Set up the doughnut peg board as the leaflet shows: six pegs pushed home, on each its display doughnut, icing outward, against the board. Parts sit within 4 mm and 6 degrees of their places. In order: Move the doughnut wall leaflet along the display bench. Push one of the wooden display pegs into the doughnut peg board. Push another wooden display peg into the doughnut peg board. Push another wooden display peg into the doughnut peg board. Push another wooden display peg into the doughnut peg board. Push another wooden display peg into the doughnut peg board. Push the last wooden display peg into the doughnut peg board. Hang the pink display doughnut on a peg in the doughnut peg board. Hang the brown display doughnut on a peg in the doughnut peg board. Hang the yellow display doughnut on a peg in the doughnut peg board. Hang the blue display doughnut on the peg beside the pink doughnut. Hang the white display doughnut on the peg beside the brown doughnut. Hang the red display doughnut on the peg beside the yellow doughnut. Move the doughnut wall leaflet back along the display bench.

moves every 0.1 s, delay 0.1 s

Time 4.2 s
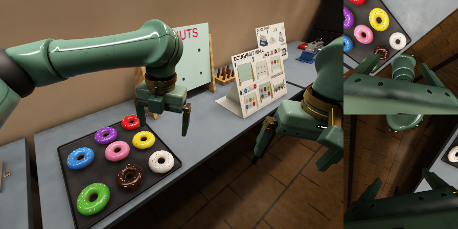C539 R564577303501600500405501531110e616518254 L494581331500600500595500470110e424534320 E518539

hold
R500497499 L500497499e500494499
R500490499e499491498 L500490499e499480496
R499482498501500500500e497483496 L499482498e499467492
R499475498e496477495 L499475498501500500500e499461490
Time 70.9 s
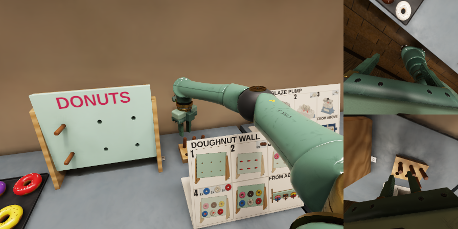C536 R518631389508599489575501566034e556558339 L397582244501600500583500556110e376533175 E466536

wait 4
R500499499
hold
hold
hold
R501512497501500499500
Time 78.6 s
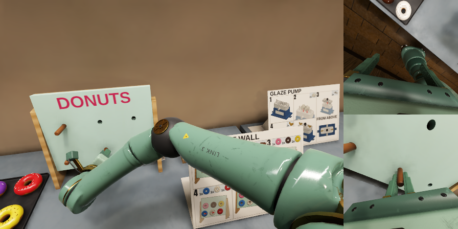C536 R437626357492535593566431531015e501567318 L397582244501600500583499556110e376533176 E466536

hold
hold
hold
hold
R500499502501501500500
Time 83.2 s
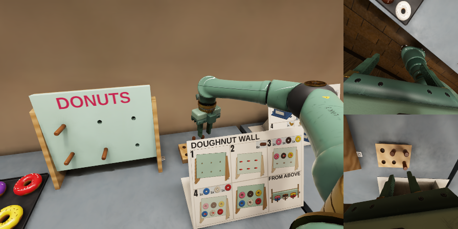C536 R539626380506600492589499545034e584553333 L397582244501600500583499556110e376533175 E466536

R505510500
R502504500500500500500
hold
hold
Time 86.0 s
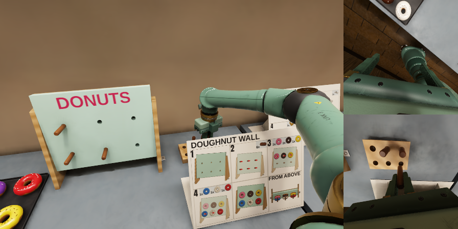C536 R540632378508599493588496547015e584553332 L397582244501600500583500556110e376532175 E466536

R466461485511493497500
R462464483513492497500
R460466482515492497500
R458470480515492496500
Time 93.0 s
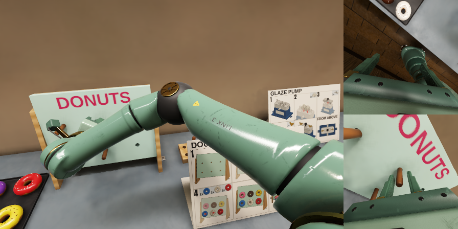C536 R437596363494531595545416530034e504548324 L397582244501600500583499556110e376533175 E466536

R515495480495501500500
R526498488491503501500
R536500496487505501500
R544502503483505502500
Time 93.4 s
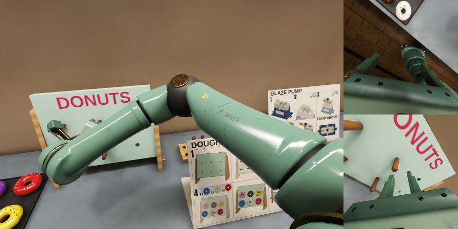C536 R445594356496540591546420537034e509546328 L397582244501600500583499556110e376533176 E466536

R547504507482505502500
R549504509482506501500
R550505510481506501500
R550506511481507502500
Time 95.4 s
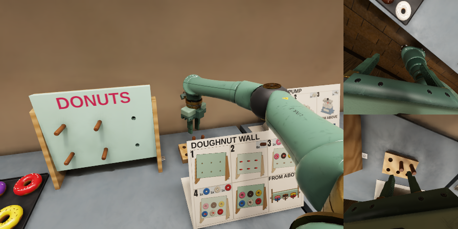C536 R528630391509599489575500566034e563557338 L397582244501600500583500556110e376533175 E466536

R501505500500500500500
hold
hold
hold
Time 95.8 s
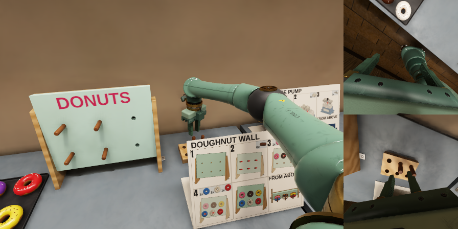C536 R528631391509599489575500566034e562558338 L397582244501600500583500556110e376533175 E466536

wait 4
R499499499
hold
hold
hold
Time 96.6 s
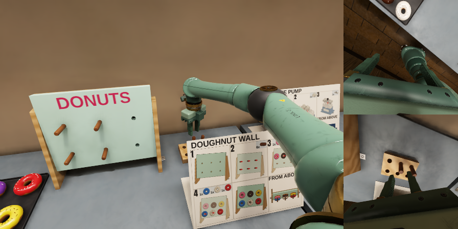C536 R528631391509599489575500566034e562558338 L397582244501600500583500556110e376533175 E466536

R502513498500499500500
R503525496
R504528496
R503526497
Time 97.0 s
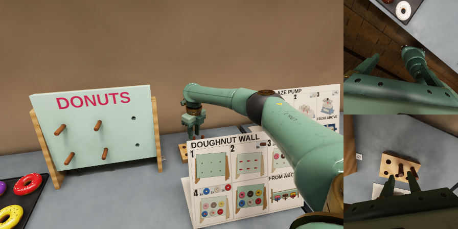C536 R529639389509599489574500567034e561562338 L397582244501600500583500556110e376533175 E466536

R503523497
R502519497501500500500
R501511499
hold
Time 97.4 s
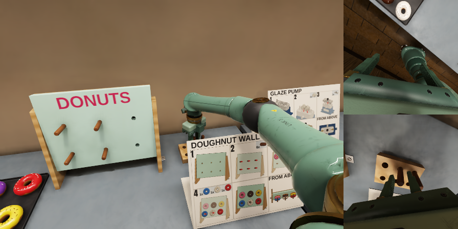C536 R530647389509599490574500567034e560566337 L397582244501600500583500556110e376533175 E466536

hold
R501499500500500500466
hold
hold
hold
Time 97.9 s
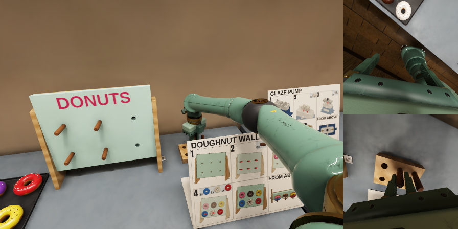C536 R530647389509599490574500567015e560566337 L397582244501600500583500556110e376533175 E466536

R500498499
R500489499
R500480500
R499474499e510483502
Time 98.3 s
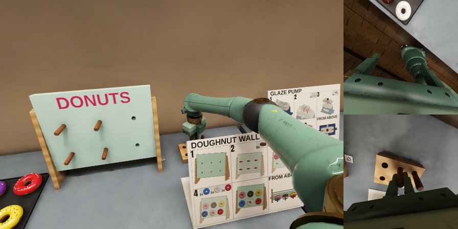C536 R530646389509599490574500567015e561565337 L397582244501600500583500556110e376533175 E466536

R498470497501499500500
R495463491505497500500
R491457485509495500500
R486457479513494499500
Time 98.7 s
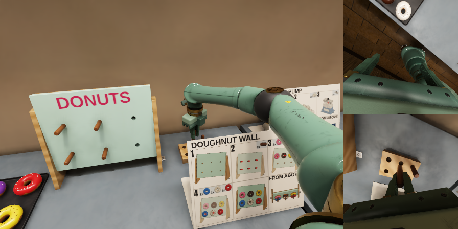C536 R529633387509599494573497569015e569557337 L397582244501600500583500556110e376533175 E466536

R481460476514493499500
R477463474515492498500
R475467474516492497500
R473471474516492497500
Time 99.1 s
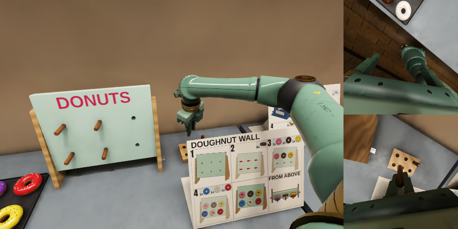C536 R521616378510598516565481574015e578549335 L397582244501600500583500556110e376533175 E466536

R471475474515491496500
R470481474515491496500e478488507
R470487476516492496500
R472494478516492496500
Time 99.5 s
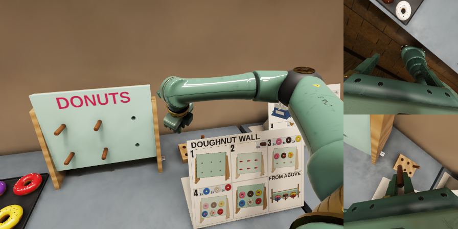C536 R509605367511591540554461574015e574544337 L397582244501600500583500556110e376533176 E466536

R475500479516492496500
R477506480516492496500
R479510481516492497500
R479514483516492497500
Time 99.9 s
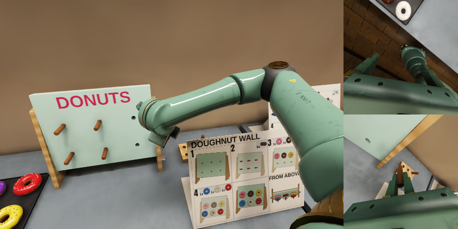C536 R498604358510578562542440568015e561543340 L397582244501600500583500556110e376532175 E466536

R480516486517492497500
R479518489517492497500
R478519491517493497500
R477520494517493497500
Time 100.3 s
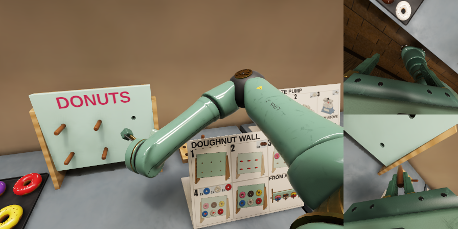C536 R489611352504560580532423556015e545549340 L397582244501600500583500556110e376533175 E466536

R477519497516493497500
R477519501515494497500
R479517505514495498500
R484514509510497498500
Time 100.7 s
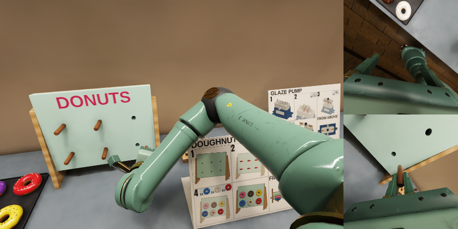C536 R477620351497536593523410536015e527561335 L397582244501600500583500556110e376533175 E466536

R489509511506498499500
R495505508
R500502504
R501500501
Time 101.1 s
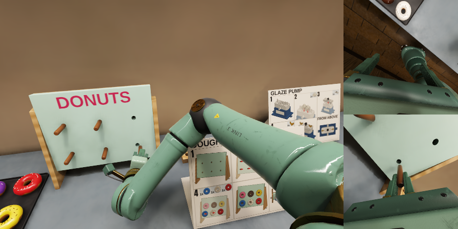C536 R473623355495529596521407529015e524563333 L397582244501600500583500556110e376532175 E466536

hold
hold
hold
R498499500
R496498500
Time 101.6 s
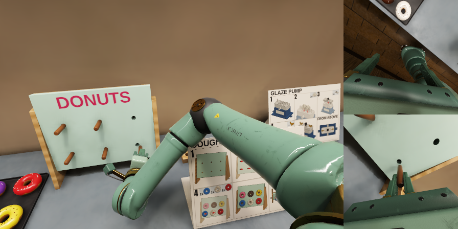C536 R473623355495529596521407529015e524563333 L397582244501600500583499556110e376533175 E466536

R495498500
R495498500
R496499502
R497500504
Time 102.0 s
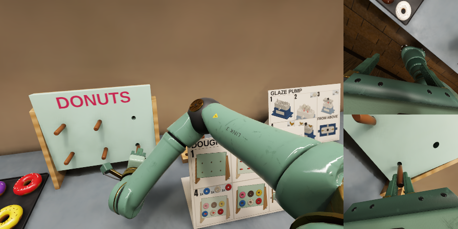C536 R471623355495529596521407529015e523563333 L397582244501600500583499556110e376533175 E466536

R498501505
R499501505
R500501505
R500501506
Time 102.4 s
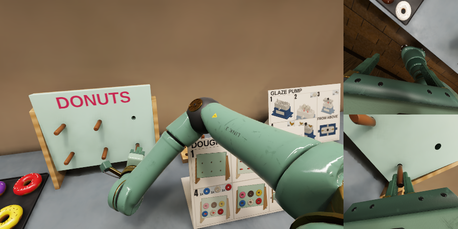C536 R470623358495529596521407529015e522562332 L397582244501600500583499556110e376533175 E466536

R499501506
R500501507
R500501506
R500501505
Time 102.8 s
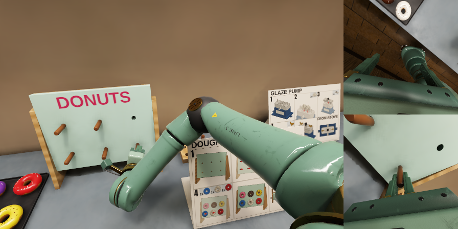C536 R469624360495529596521407529015e522562333 L397582244501600500583499556110e376533175 E466536

R500501505
R500501506
R500501506
R500501506e503503500
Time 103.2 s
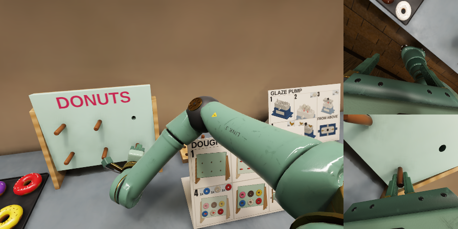C536 R469624362495529596521407529015e522562333 L397582244501600500583499556110e376533175 E466536

R500501506e504505500
R500501506e503504500
R500501507e502503500
R500500501500500500500
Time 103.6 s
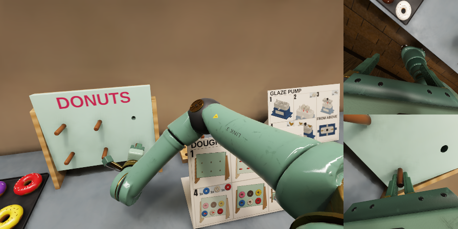C536 R468625364495529596520407530015e523563333 L397582244501600500583499556110e376533176 E466536

R501500501
hold
hold
hold
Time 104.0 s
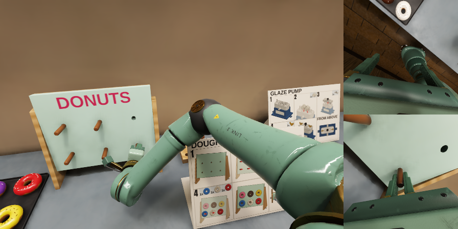C536 R469625364494529596520407530015e524564333 L397582244501600500583499556110e376533176 E466536

hold
R501500500500501500519
hold
R501499499
R501498496
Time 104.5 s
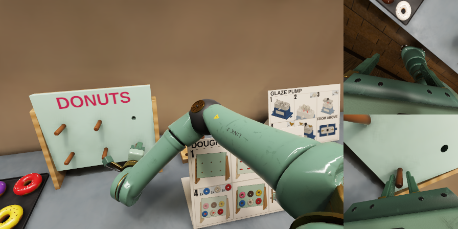C536 R469625364495529596521407529034e524564333 L397582244501600500583499556110e376533175 E466536

R502496487
R503493479e501502500
R507490478499502501500e503501501
R512489484497504502500
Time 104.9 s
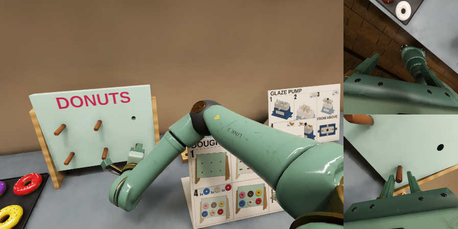C536 R470623357495530595521407530034e524564333 L397582244501600500583499556110e376533175 E466536

R520486494493507503500
R526484503489510504500
R529483510487511505500
R530483514486512506500
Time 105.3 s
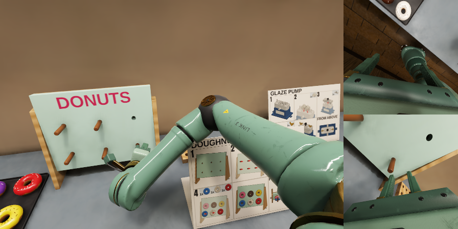C536 R477618355502539592528411537034e531561336 L397582244501600500583499556110e376533175 E466536

R529483517486512507500
R529484518485511507500
R528485519485510507500
R528487520485509507500
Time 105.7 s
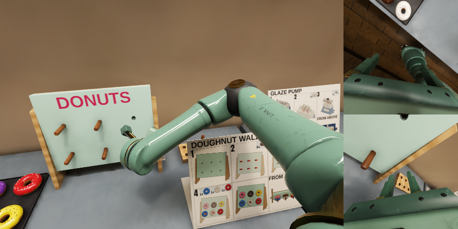C536 R491611363513561578544426550034e551552340 L397582244501600500583499556110e376533175 E466536

R528489521485509507500
R529492520485509507500
R529495519484509508500
R530499519484509507500
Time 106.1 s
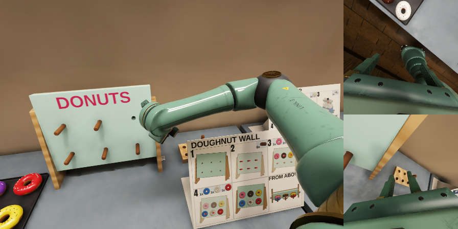C536 R503607371515578561559444558034e568548338 L397582244501600500583499556110e376533175 E466536

R531503518485509506500
R531507517485509506500
R532511516484510506500
R531514516484510505500
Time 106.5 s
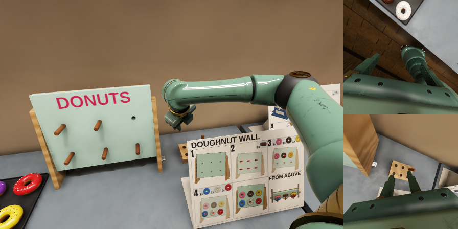C536 R517609379514591538572464560034e578548336 L397582244501600500583499556110e376533175 E466536

R530516516484509504500
R528518516484509504500
R527520517484510504500
R526521517484509504500
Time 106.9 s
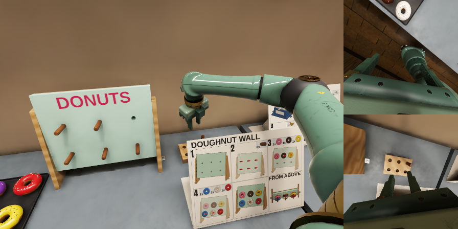C536 R529617386512598513582483555034e578551335 L397582244501600500583499556110e376533175 E466536

R523523515486508504500
R521525513487508504500
R514523508491506502500
R508518504496503501500
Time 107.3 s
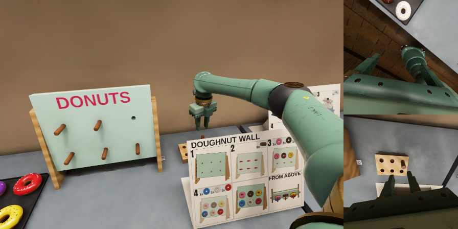C536 R538626391507599492588497547034e573555336 L397582244501600500583500556110e376533175 E466536

R504510501499501500500
R502504500
hold
hold
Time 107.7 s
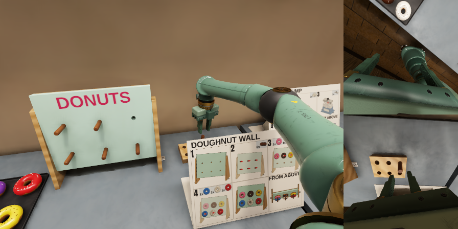C536 R540631392506599488589500545034e569558337 L397582244501600500583500556110e376533175 E466536

R500500500
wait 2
R500512499500499500500
R500525499e491509501
R500529498500499500500
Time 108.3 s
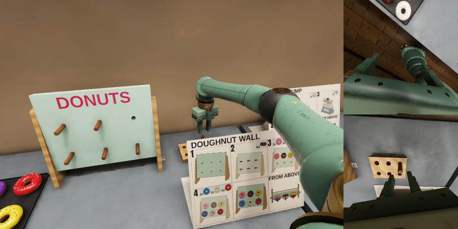C536 R540633392506599488589500546034e569559337 L397582244501600500583500556110e376533176 E466536

R501525498500499500500
R502523497
R502519497
R501511498
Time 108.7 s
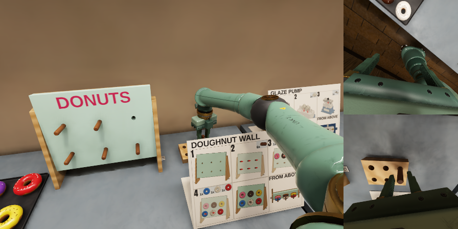C536 R540645391507599487588500547034e564565336 L397582244501600500583500556110e376533175 E466536

hold
hold
R500499500500500500466
hold
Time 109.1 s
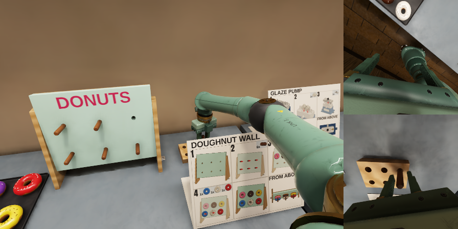C536 R541647391507599488588500547034e565566336 L397582244501600500583500556110e376533175 E466536

hold
hold
R500498500
R500489500
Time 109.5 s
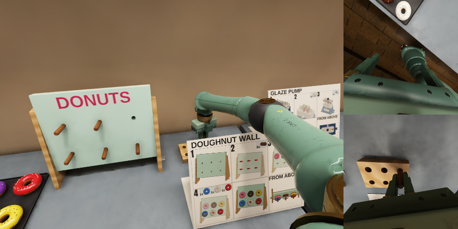C536 R541647391507599488588500547015e564566336 L397582244501600500583500556110e376533175 E466536

R500479499
R500472498501500500500
R497470496502499500500
R489465490505498500500
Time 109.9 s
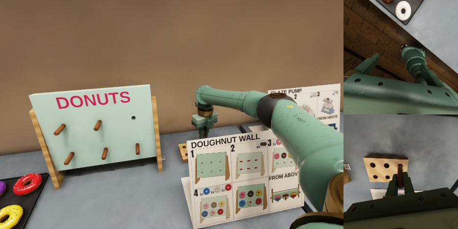C536 R540638391507599489588499547015e569562336 L397582244501600500583500556110e376533175 E466536

R481460483509497499500e527475495
R474460477513496499500
R470462474515495499500
R468465473516494498500
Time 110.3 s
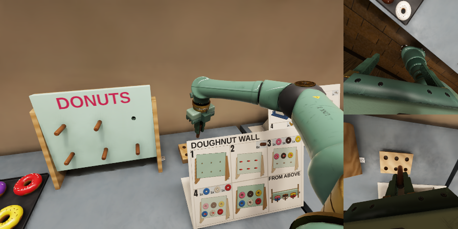C536 R531623384508600506586491551015e579553335 L397582244501600500583499556110e376533176 E466536

R467467473516494498500
R466469474517494498500
R466471474517494499500
R467474476518494499500
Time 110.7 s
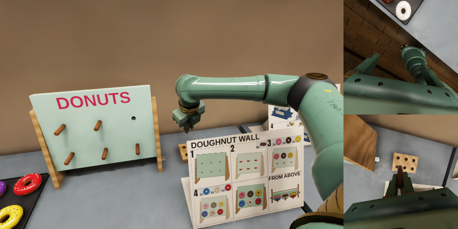C536 R515607371508594534580473554015e581547335 L397582244501600500583500556110e376533176 E466536

R467477477518494499500
R468481478518494499500
R469484479518494499500e470491509
R469487482518494499500
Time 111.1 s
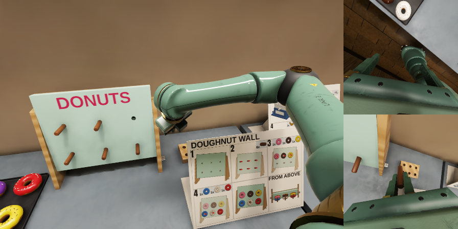C536 R501598362504581559575458552015e570543338 L397582244501600500583500556110e376533175 E466536

R470491484518495499500
R469493487518495499500
R469495490518494499500
R468497495518494499500
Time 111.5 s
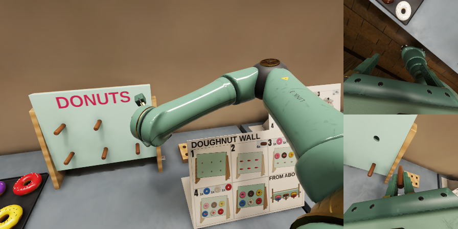C536 R490595357500564577571446546015e558542340 L397581244501600500583500556110e376532175 E466536

R468499499518495500500
R468500504517495500500
R471502508515495500500
R479503512511497500500
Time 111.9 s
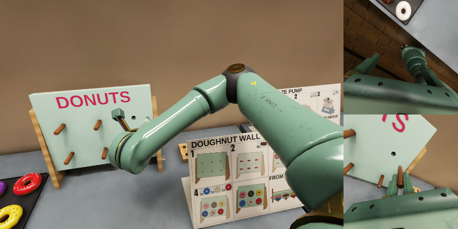C536 R476594357494543590567435535015e541544339 L397582244501600500583500556110e376532175 E466536

R487503513506498500500
R494502509
R499501504501499500500
hold
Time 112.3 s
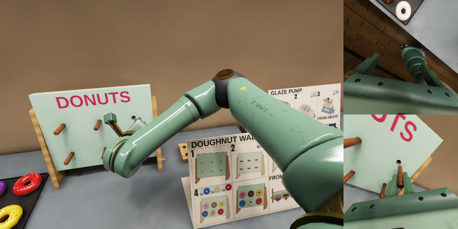C536 R470595362492535593566432532015e535547338 L397581244501600500583500556110e376532175 E466536

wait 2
R499499500
R497498501
R496497501
R495497500501500500500
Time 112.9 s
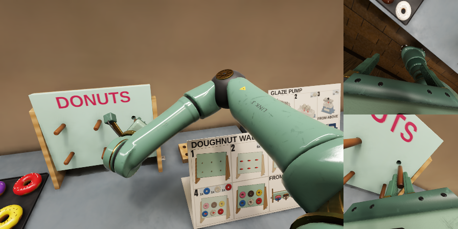C536 R470595362492535593566432531015e535547338 L397582244501600500583500556110e376532175 E466536

R495496500
R497498502
R499500504
R499501505
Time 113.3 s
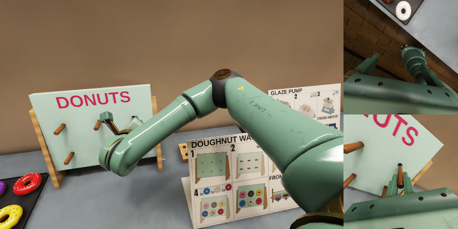C536 R468594363492534594566431531015e534547338 L397582244501600500583499556110e376532175 E466536

R499501506
R499501505
R500501505
R500501505
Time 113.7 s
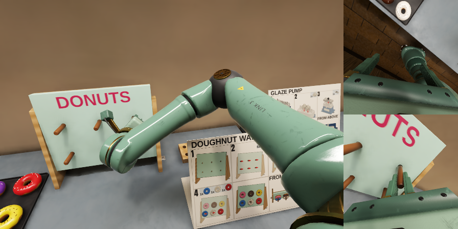C536 R467595365492534594566431531015e534547338 L397582244501600500583499556110e376532175 E466536

R499500505
R499501506
R499501506
R500501505
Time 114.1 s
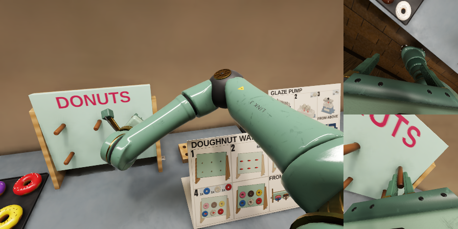C536 R467595367492534594566431531015e534547338 L397582244501600500583500556110e376532175 E466536

R500500504
R499501505
R499501506
R499501505
